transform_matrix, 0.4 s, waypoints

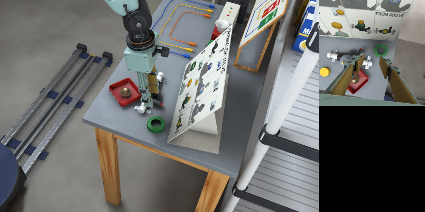R 837 338 124, 17 1 -99, 7 -100 0, 58. Camera 1111 -443 1083, -18 60 -78, 93 36 6
matrix: 0.983 0.072 0.170 0.837 0.071 -0.997 0.010 0.338 0.171 0.002 -0.985 0.124; gripper: 0.058

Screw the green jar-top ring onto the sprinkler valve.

matrix: 0.997 0.074 0.002 0.878 0.074 -0.997 0.002 0.297 0.002 -0.001 -1.000 0.084; gripper: 0.088
